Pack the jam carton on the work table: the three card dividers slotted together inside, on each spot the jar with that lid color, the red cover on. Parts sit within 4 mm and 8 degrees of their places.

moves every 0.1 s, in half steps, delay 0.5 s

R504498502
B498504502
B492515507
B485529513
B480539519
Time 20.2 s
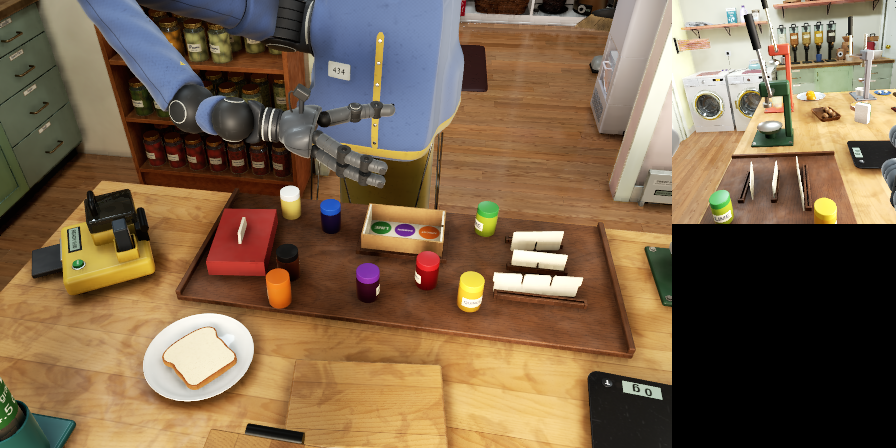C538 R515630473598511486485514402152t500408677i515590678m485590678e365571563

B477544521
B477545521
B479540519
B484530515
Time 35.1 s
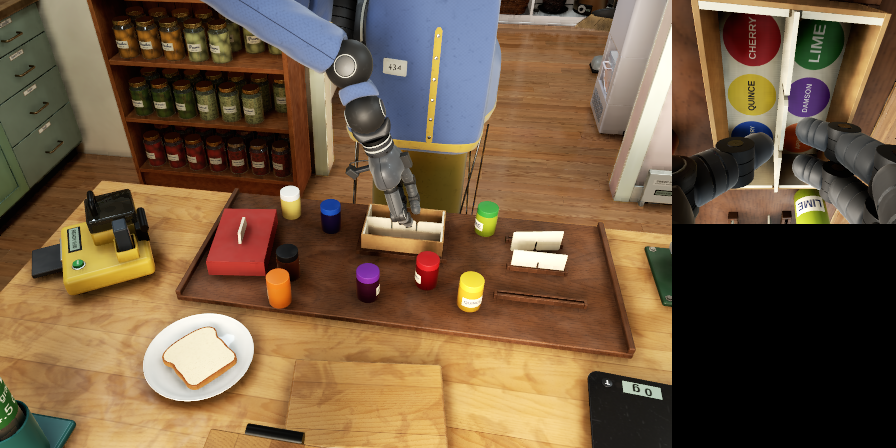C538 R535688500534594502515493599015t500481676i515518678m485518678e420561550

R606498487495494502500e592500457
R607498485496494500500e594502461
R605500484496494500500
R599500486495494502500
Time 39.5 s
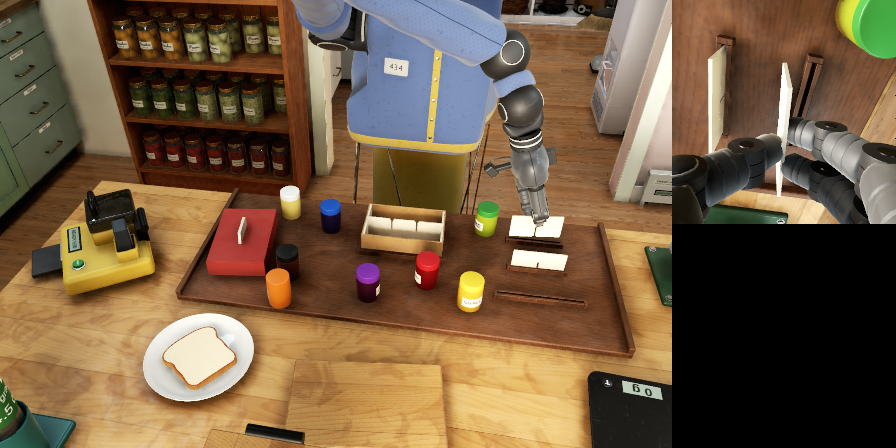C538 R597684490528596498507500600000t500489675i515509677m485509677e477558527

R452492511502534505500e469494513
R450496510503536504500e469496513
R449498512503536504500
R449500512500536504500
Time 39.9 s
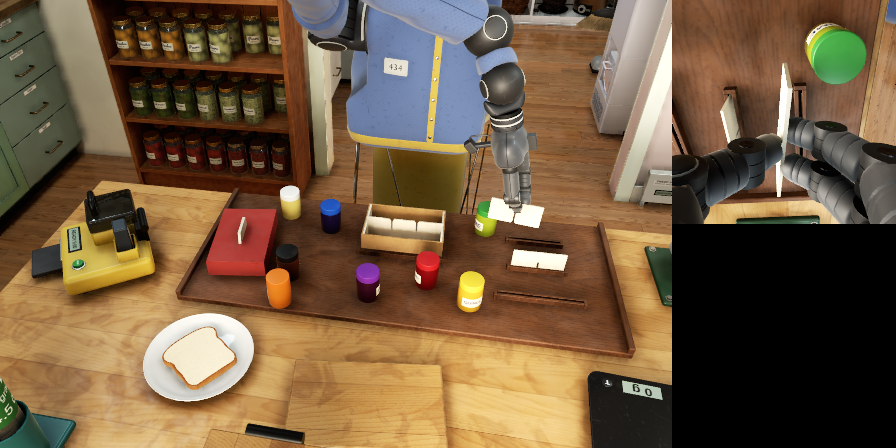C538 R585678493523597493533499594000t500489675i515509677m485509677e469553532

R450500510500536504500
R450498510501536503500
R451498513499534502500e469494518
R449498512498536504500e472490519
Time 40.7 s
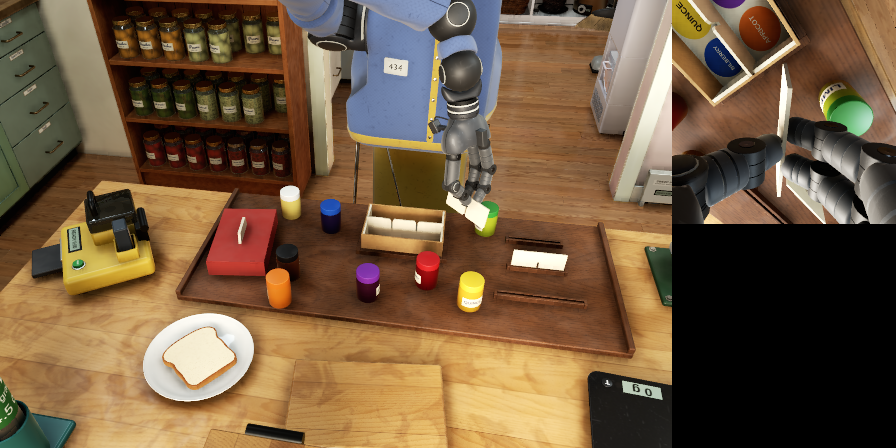C538 R560677497513598483580500560000t500489675i515509677m485509677e452549540

R449498512496536500500e469496520
R449498512496536500500e471494521
R449498512496534500500e470498518
R452502511496534498500e469502516
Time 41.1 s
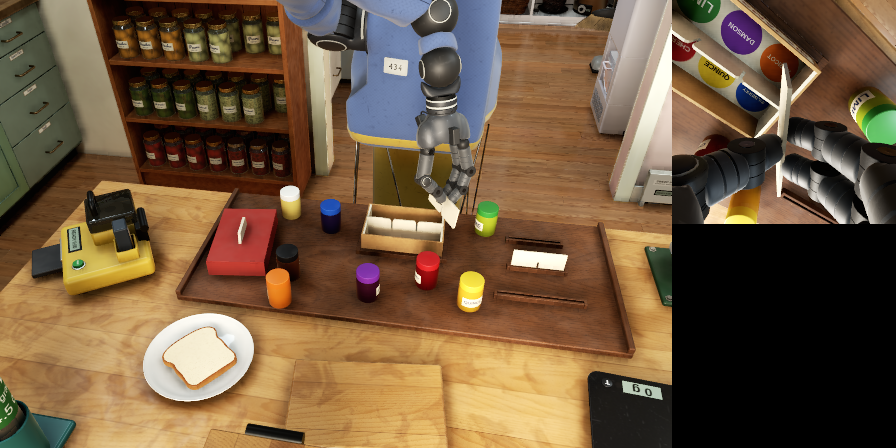C538 R548677499508597478594501535000t500489675i515509677m485509677e445548544

R452506511495536497500e470504514
R452508509494534499500e473504513
R466512509496524500500e482508504
R483514507498514499500e489510499
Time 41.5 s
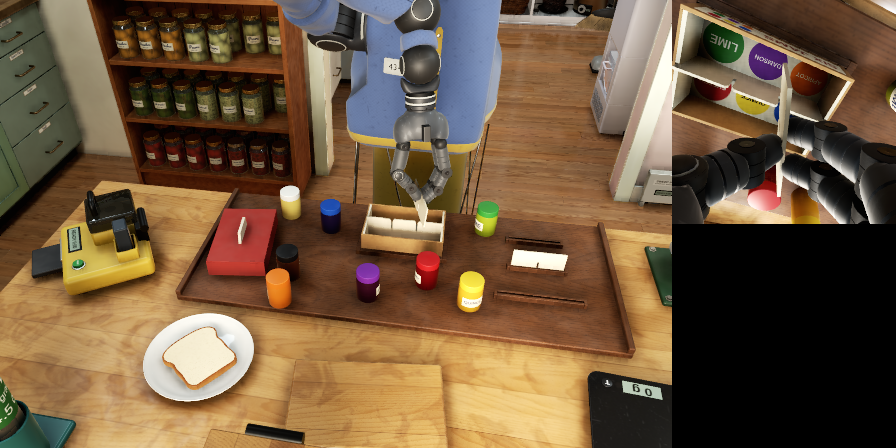C538 R535677501502596474600500509000t500489675i515509677m485509677e438547549

R494508504
hold
hold
hold
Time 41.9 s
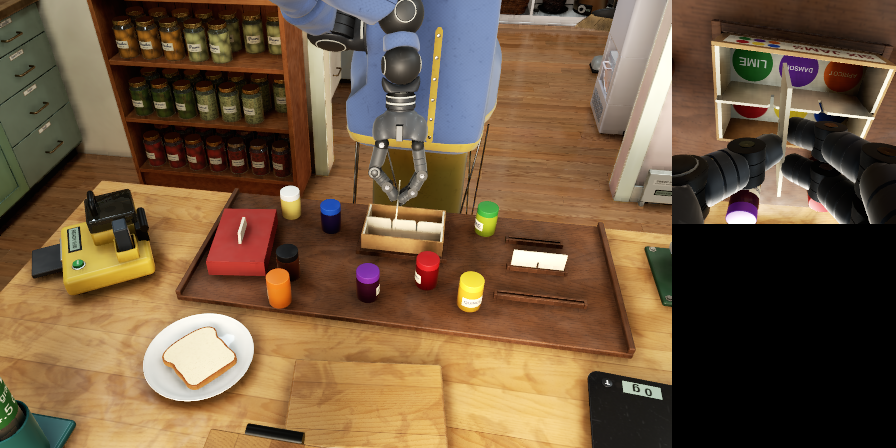C538 R526679503498595470599498487000t500489675i515509677m485509677e434547552

R503502499499500497500
R501508498498500495500
R501512498
R504512500
R506512501498500499500
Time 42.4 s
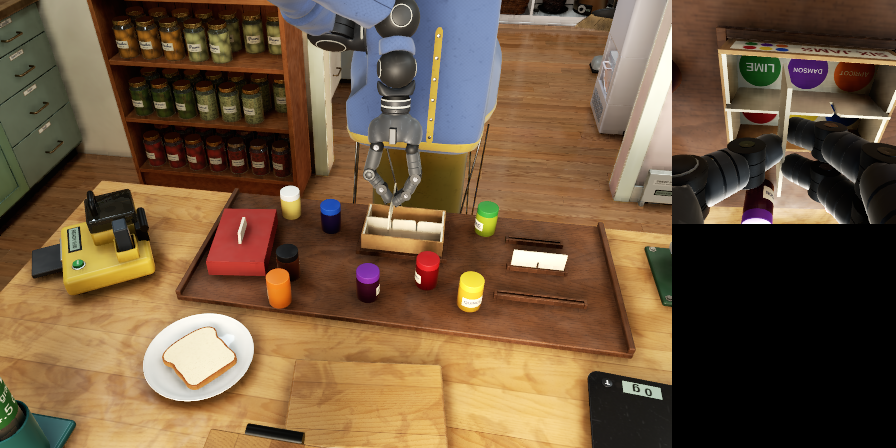C538 R524680503498595470599497483000t500489675i515509677m485509677e433548552

R504512502
R501516503
R501518503
R502522501
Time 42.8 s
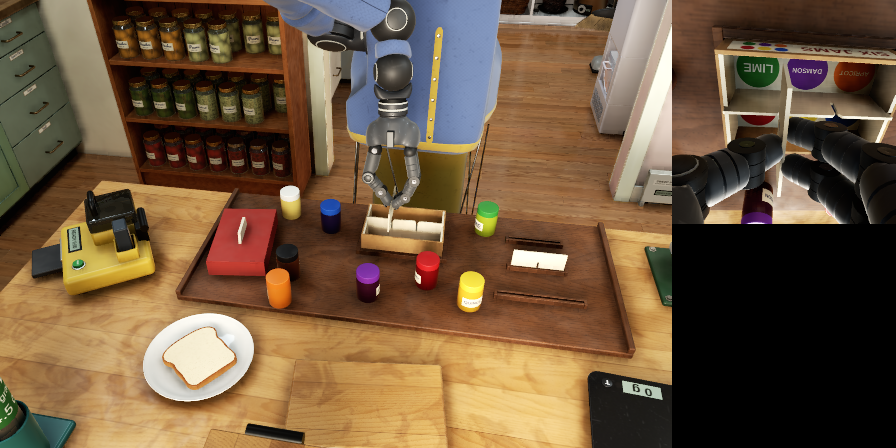C538 R524683503500595469598495483000t500489675i515509677m485509677e431551551

R502522501
R502522501e502514487
R502518501
R504510502
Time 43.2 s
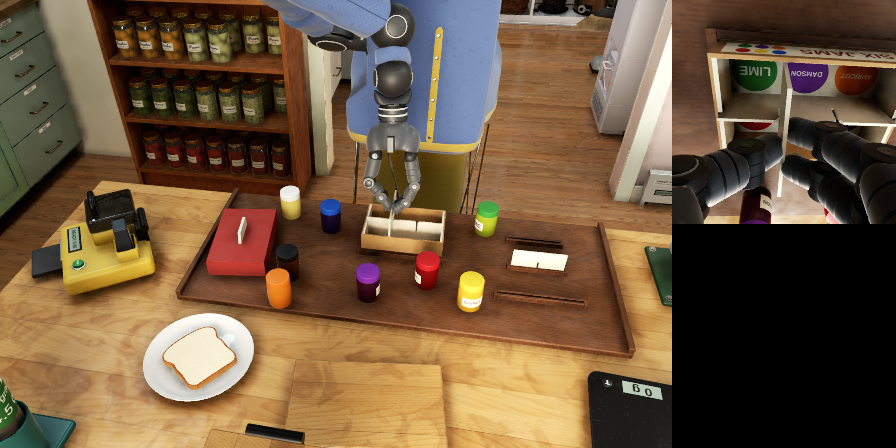C538 R524685503500595468598494483000t500489675i515509677m485509677e430553549

R502510501
R502510501
hold
Rt500512495i500489496m500490496
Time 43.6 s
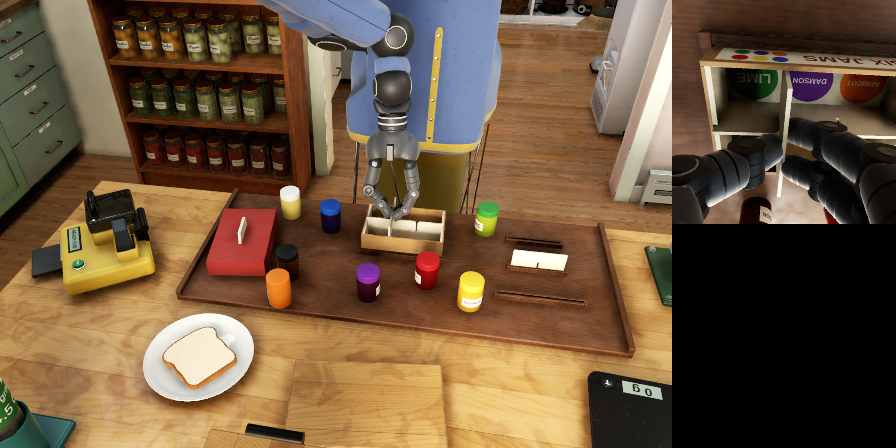C538 R524690503500595468598494483000t500489675i515509677m485509677e431555546

R502504501t500504499i500496499m500496499
R502498501t500499500i500501500m500501500
Rt500498500i500502500m500502500
Rt500497499i500503499m500503499
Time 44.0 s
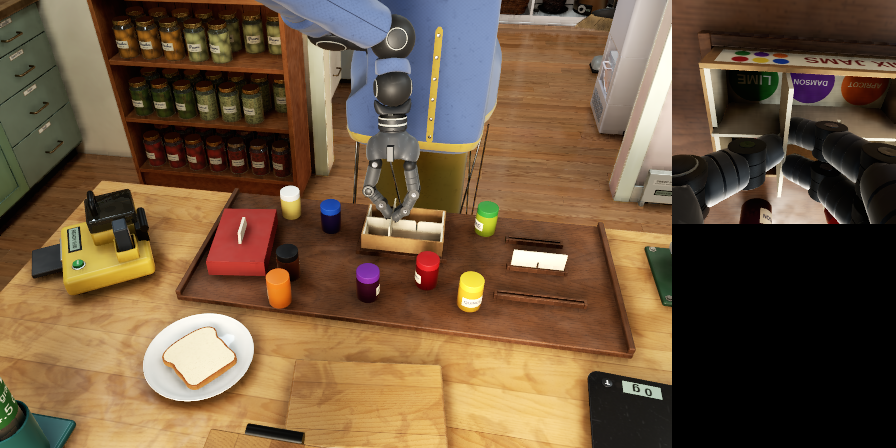C538 R524690503500595468598494483000t500490675i515509677m485509677e432555546

Rt500496500i500504500m500504500
Rt500485501i500514500m500514500
Rt500476502i500518501m500518501
R502496501502500501500t500474501i500515500
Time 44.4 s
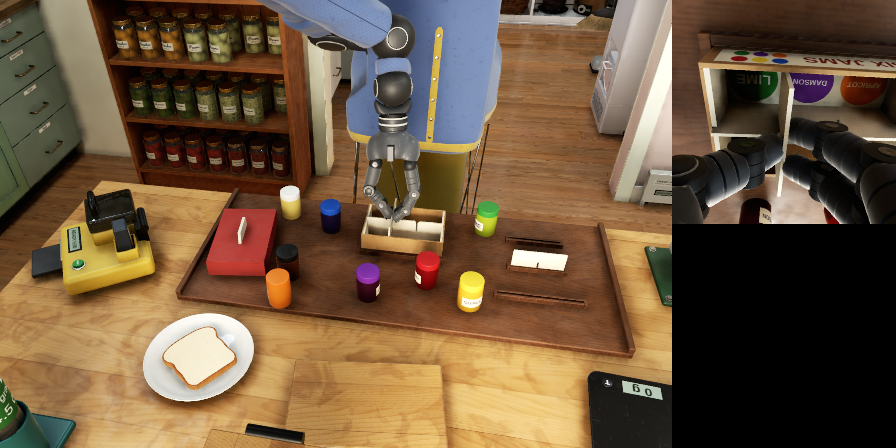C538 R524690503500595468598494483000t500488675i515510678m485511678e431555546

R503490499510500503500t500477501
R502480496521500504500t500485501
R501474498527500505500t500502501
R498474499529502506500t500510501e516490499
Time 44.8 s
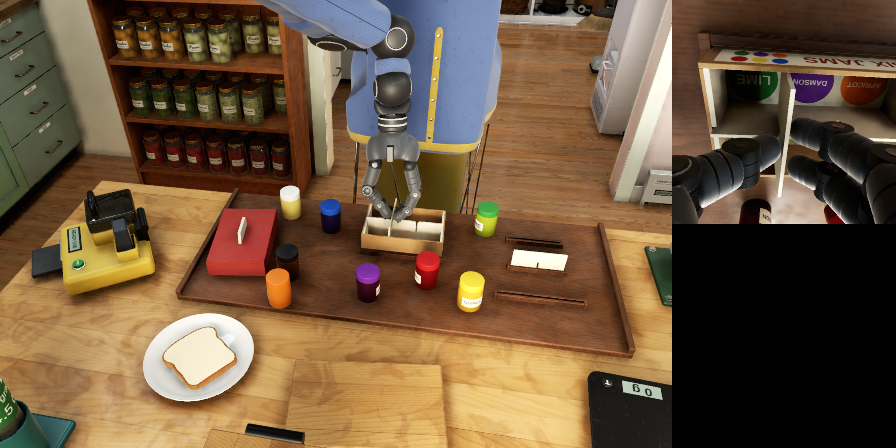C538 R524690503500595468598494483014t500481675i515518678m485519678e431555546

R487480500526502507500t500511500
R477486502521500506500t500507500
R476494503518500505500
R482498504512500504500
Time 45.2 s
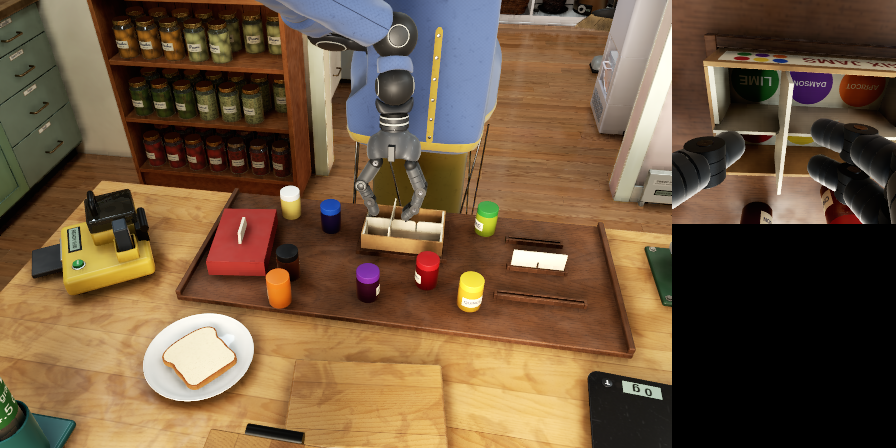C538 R524687502498598479598498483052t500456676i515530678m485530678e432554547

R492500503
hold
hold
R502506501
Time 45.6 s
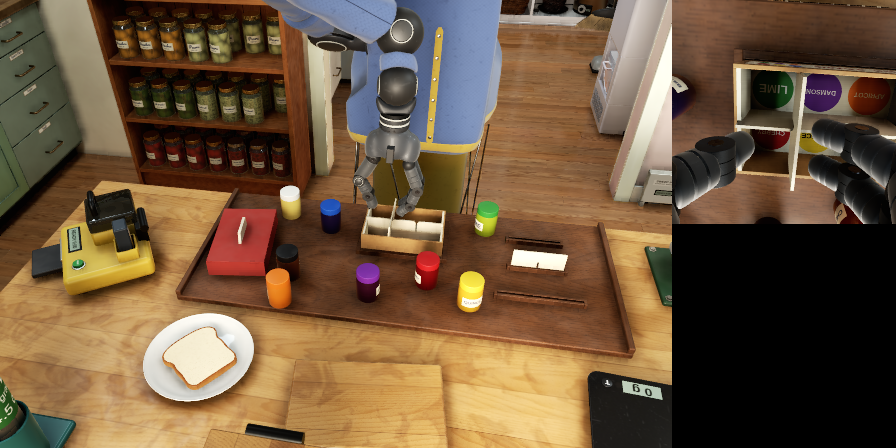C538 R520684503494600497598505482041t500467677i515530678m485530678e434553547

R500514500500502500500
R500518500
R499520502i500501501
R499522502
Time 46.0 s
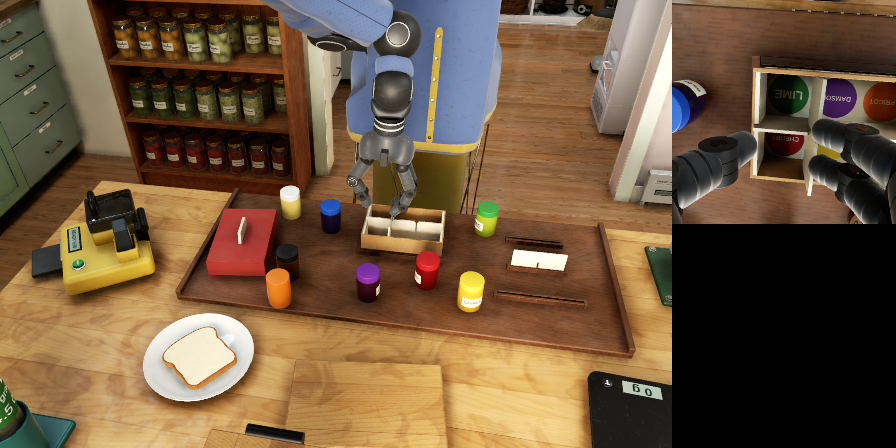C538 R518684503493600501598507482040t500468677i515530678m485530678e434553547

R501520503i500502501
R503516504
R501514503e504506493
R501514503i500504502
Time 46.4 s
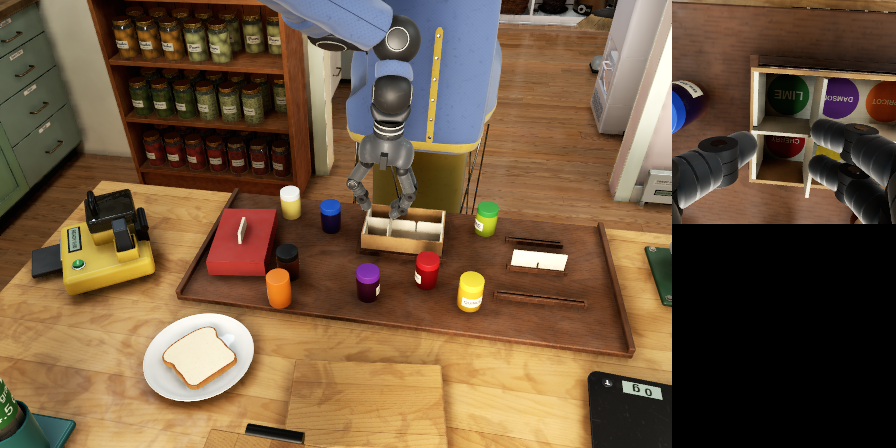C538 R517688503493600501598507481039t500468677i515529677m485530678e433556545

Ri500505503
Ri500506504
Ri500507504
R500510504i500507505
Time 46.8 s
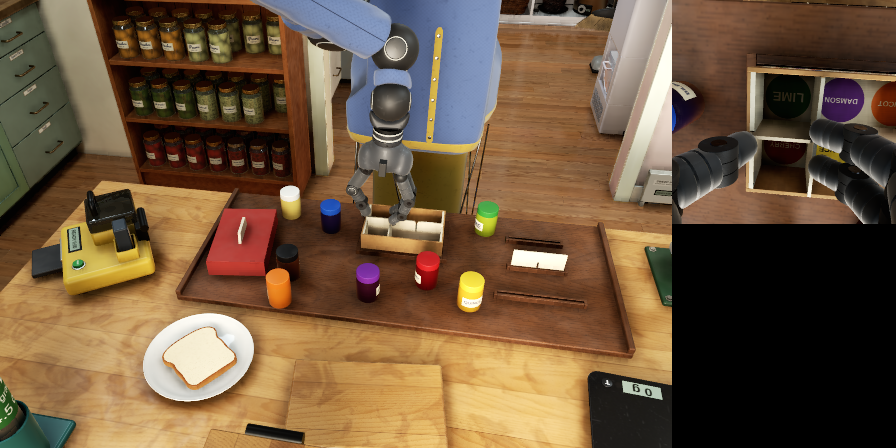C538 R517691503494600501598506481038t500468677i515528676m485530678e433557544

R500498504i500508505
R501484503500498504500
R509478500501494503500i500507503
R521474495500490500500i500501500
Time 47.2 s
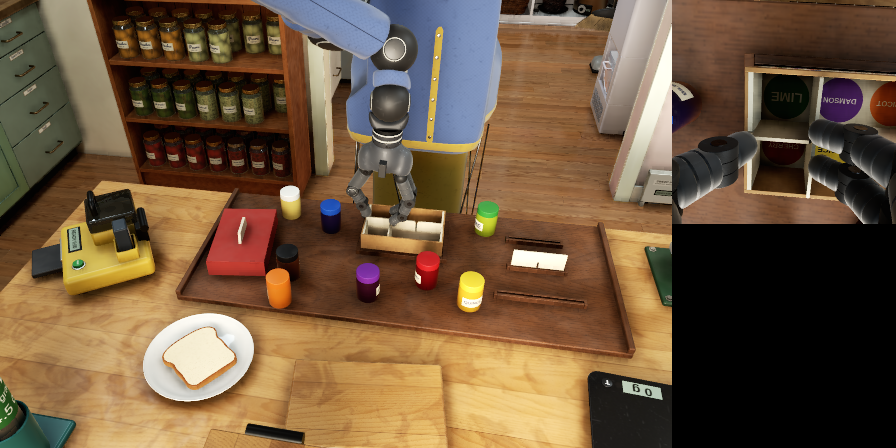C538 R517691503494600501598506481038t500468677i515528676m485530678e432557544

R539480489499480497500i500497498
R554486483499470493500i500496498e527496487
R562492480500466491500i500497498
R563494478497464492500
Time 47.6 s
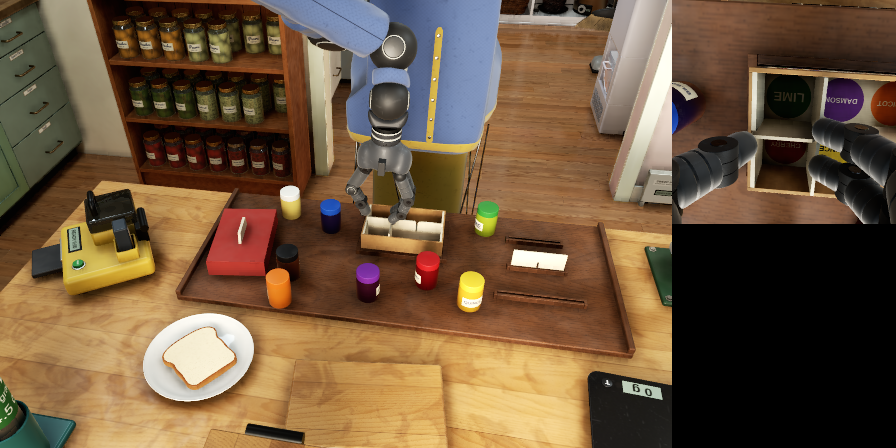C538 R517689503494600501598506483042t500468677i515534680m485531678e433556545

R563496478497464492500
R564496476497466489500e527506482
R563496478496466491500
R563496478496464491500
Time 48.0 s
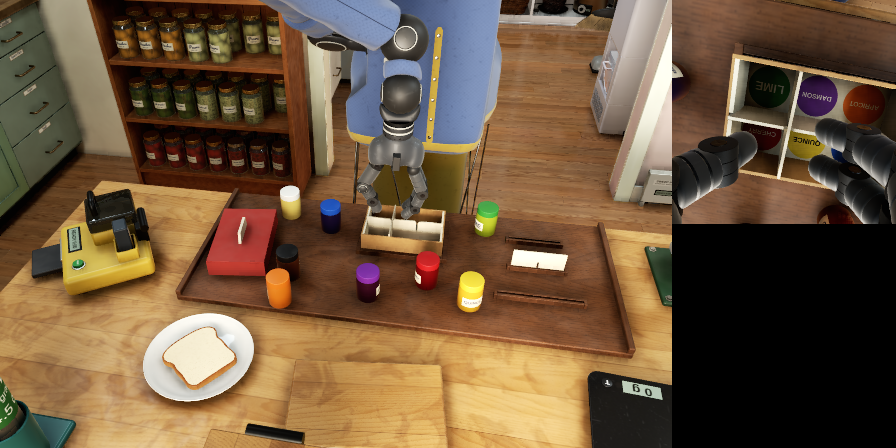C538 R526685500497600500600503500041t500468677i515532679m485531678e439554543

R563498478496464491500
R564498476494464490500
R565498479493464492500e531508482
R563498478493466492500e532506485
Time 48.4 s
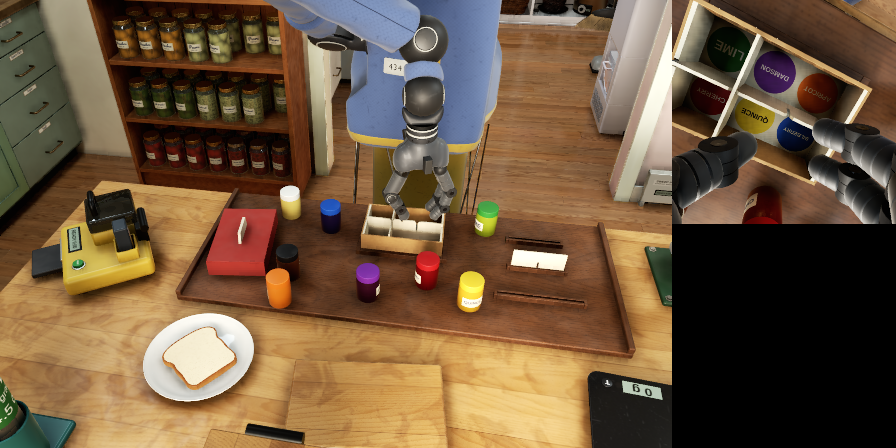C538 R540685494503600499596497527040t500468677i515531678m485531678e447555538

R563498478493466492500e531508484
R563498478491466491500e529510483
R563498478491466491500e529510483
R563498478491466491500e531510484
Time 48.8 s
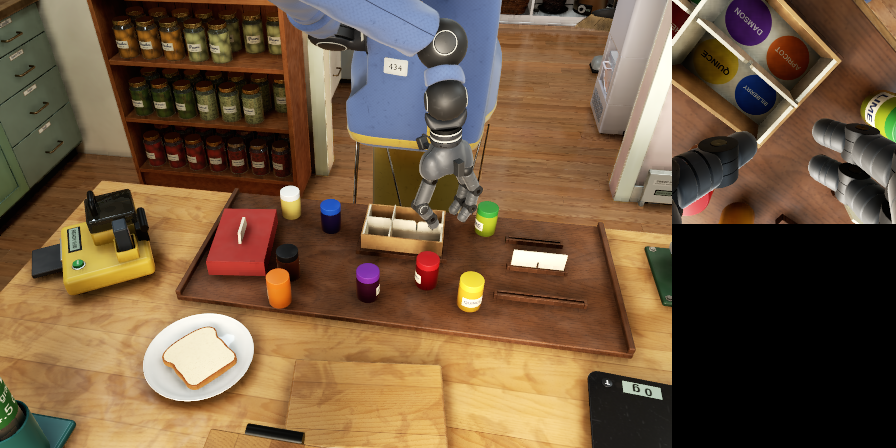C538 R553685490509600498586493550040t500468677i515531678m485531678e452556535

R563498478491466491500
R563498478490466493500
R563500478488466492500
R563502478488466492500
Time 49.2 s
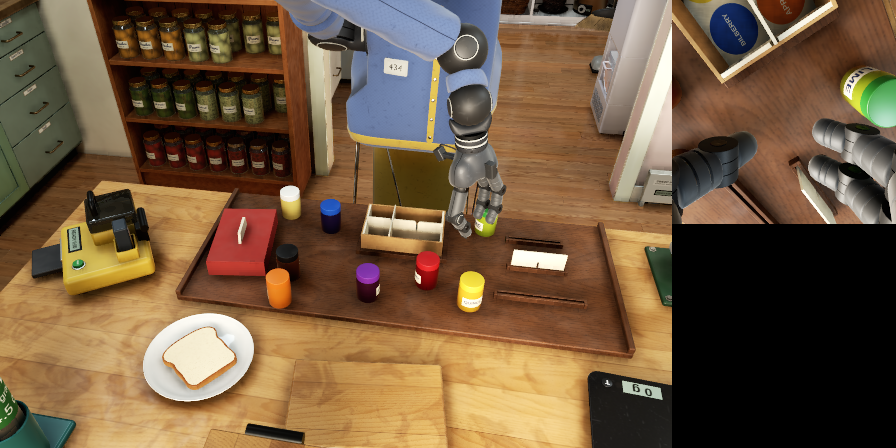C538 R568685484516599497567492574040t500468677i515531678m485531678e463557531

R560506479488466492500e537512485
R555512481489470495500
R539516489491480495500
R521518495496490495500
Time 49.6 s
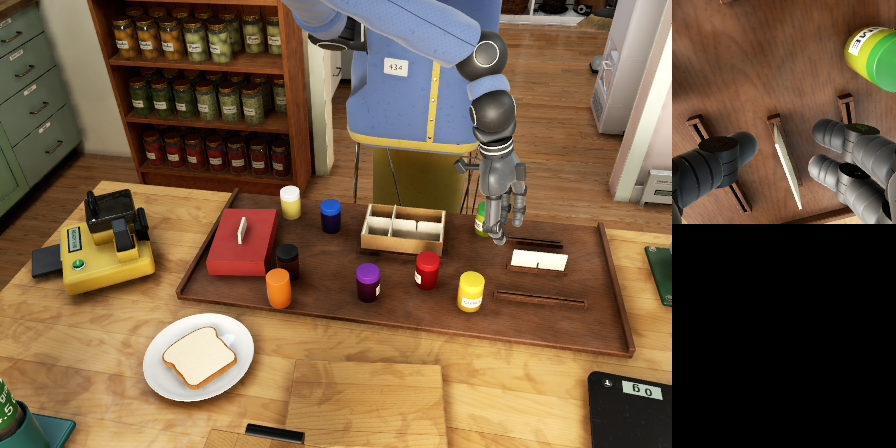C538 R582685479522597496544494590040t500468677i515531678m485531678e471559528

R507510499
R502502501498500499500
hold
hold
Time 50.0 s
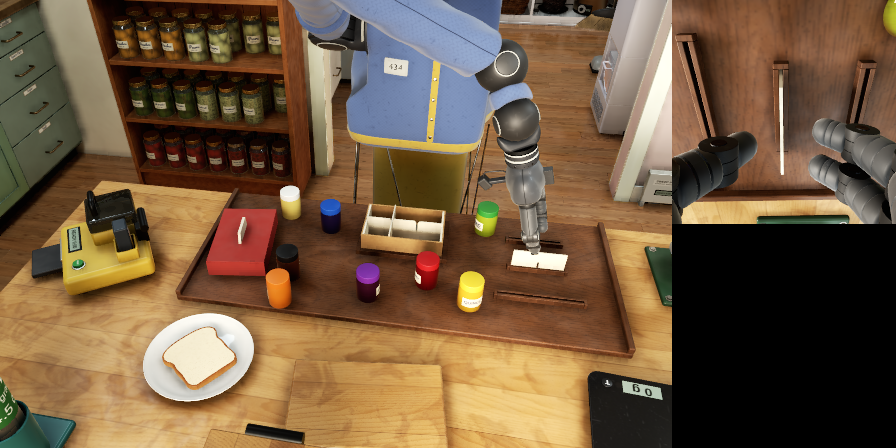C538 R595687474528596495521499598040t500468677i515531678m485531678e479561525

R504506502t500504500i500496500m500496500
R504516502t500512500i500488500m500488500
R504522502t500512500i500488500m500488500
R504522502t500512500i500488500m500487500
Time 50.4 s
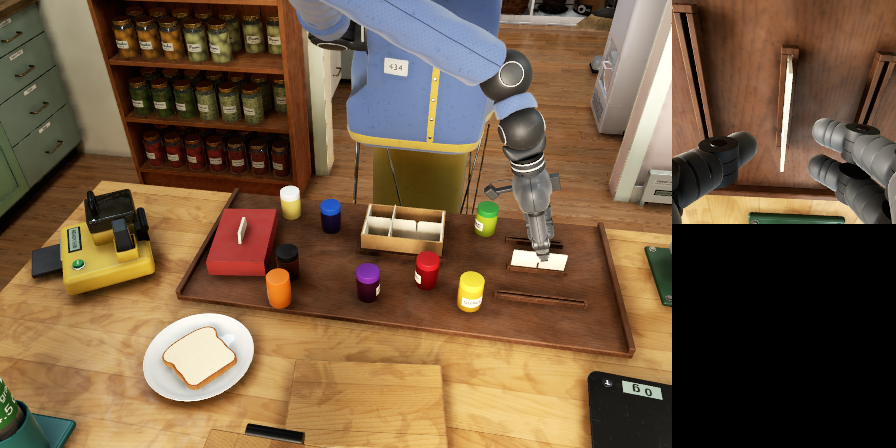C538 R596689473529595494518500598040t500468677i515531678m485531678e479562524

R503518504t500503499i500497499m500497499
R503512504t500509497i500493498m500493498
R502506501t500501500i500499500m500498500
R502502501t500508497i500494498m500493498
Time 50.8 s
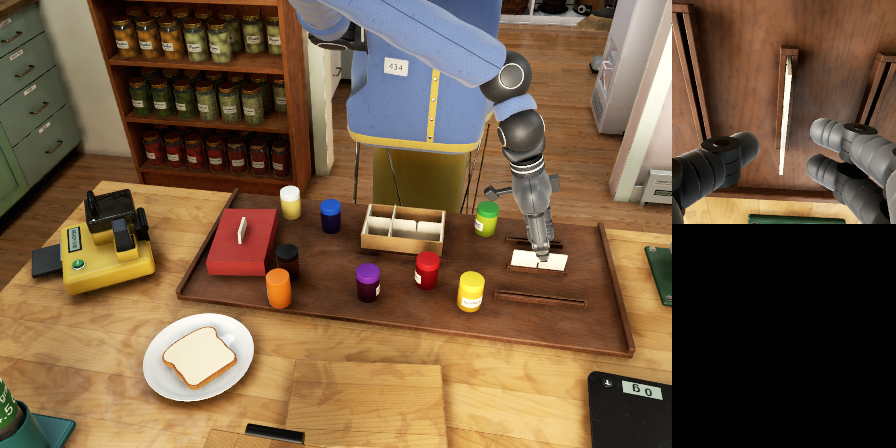C538 R597691474529595494518501598033t500472677i515527678m485527678e479563523

Rt500512495i500490496m500490496
Rt500499500i500500501m500500501
Rt500502500i500498500m500497500
Rt500509497i500493498m500492497
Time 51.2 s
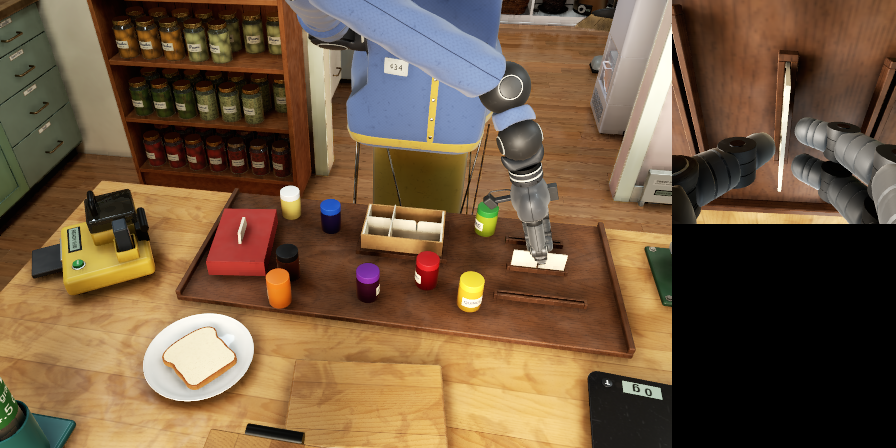C538 R597695474529595494518500598012t500482676i515517677m485517678e480566522

R502496501t500515494i500488495m500488495
R502482501m500489495e502490505
R499464502500502500500t500513494i500489496m500488495e498480513
R492446507499508502500
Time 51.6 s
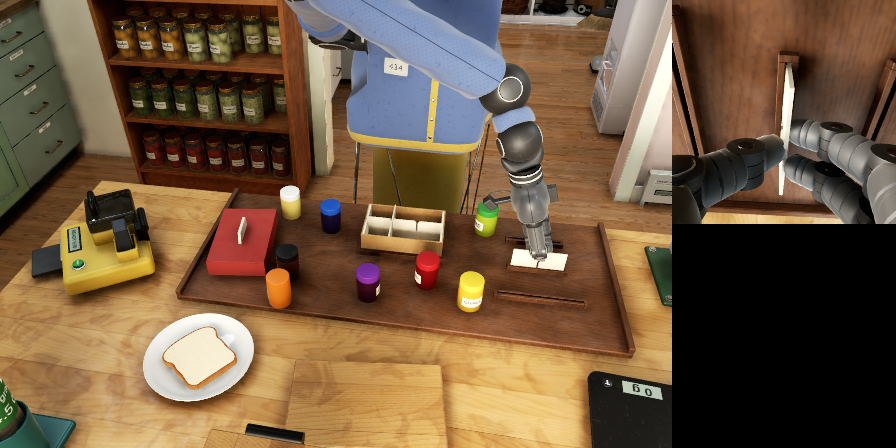C538 R597696474530595494518501598000t500489674i515512676m485511676e480567522

R482434513501516503500
R469440518503524504500i500488495m500488495
R458456521504532505500
R454470524504536505500e469478520
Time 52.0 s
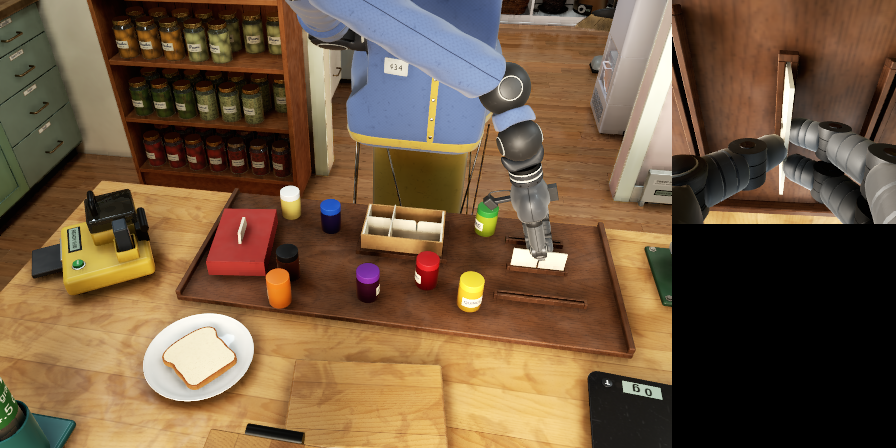C538 R597695474530595494518500598000t500491674i515511676m485511677e480565522

R453480525504538505500e472480519
R455486526504538505500e474486516
R456490525504536505500e473490513
R456492525503536504500
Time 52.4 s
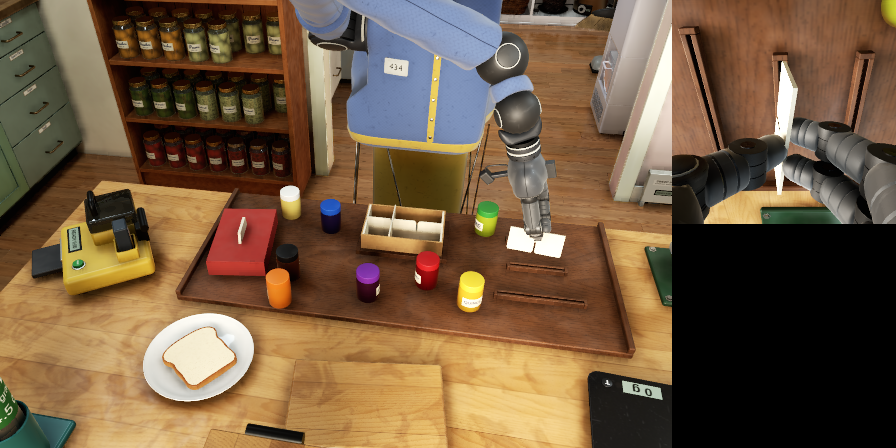C538 R591681476527596490533500594000t500491674i515510677m485510677e473557529

R454496524501536503500
R454498524501538503500
R456498525501538503500e479492514
R456498525501538503500e481490515
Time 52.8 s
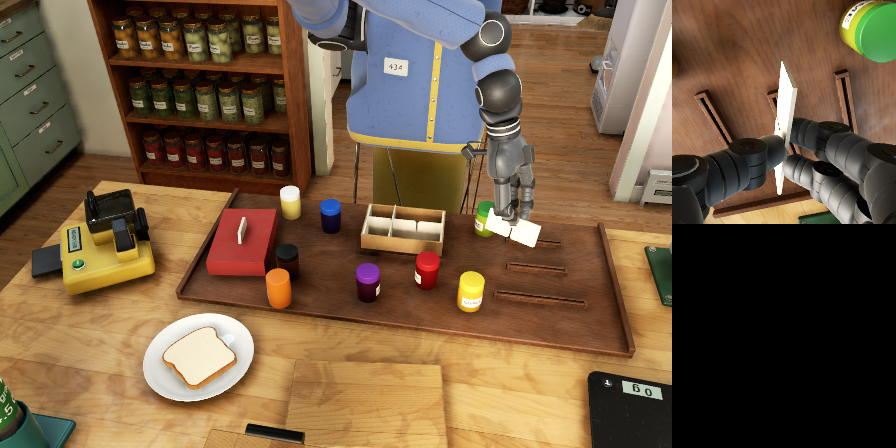C538 R580677481521597486559499581000t500491674i515510677m485510677e466552533

R455500526499536502500e478494513
R454498524499536502500e475494514
R454498524499538502500
R454498524497538501500
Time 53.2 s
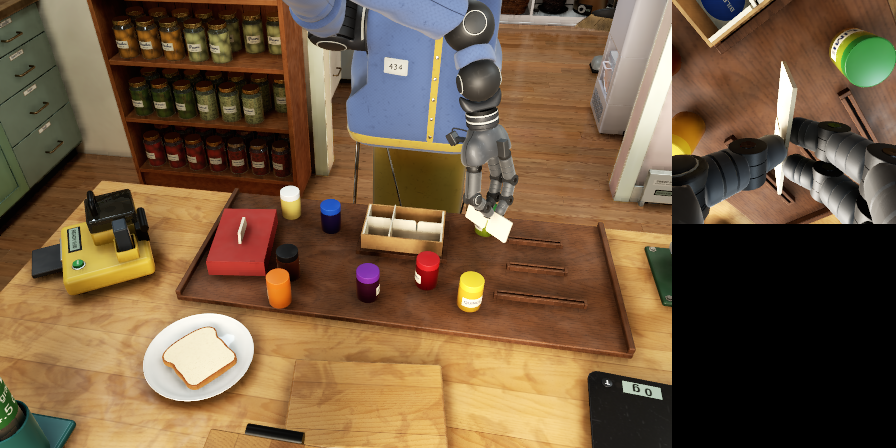C538 R570676486516597482577499564000t500491674i515510677m485510677e460551536

R456500525497536501500
R456500525496536498500e478494516
R456502525496538498500
R453504525496538500500
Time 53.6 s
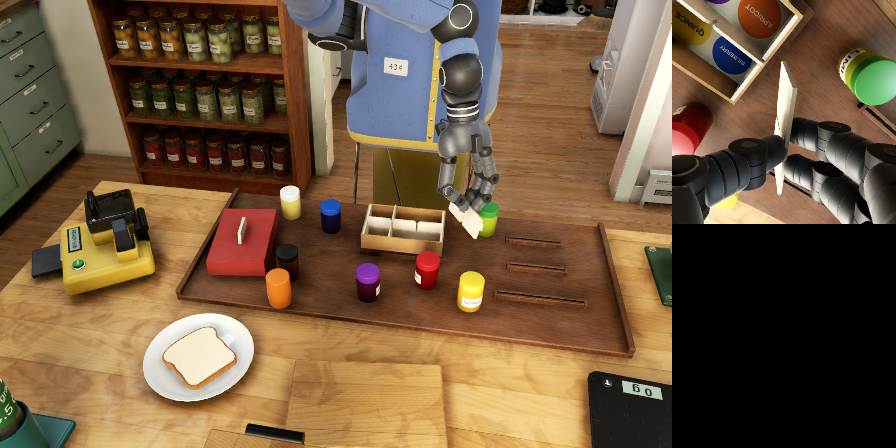C538 R559676491510597477592500539000t500491674i515510677m485510677e455549540

R457508523496534500500
R469512518496526498500
R483514511498516499500
R493510505
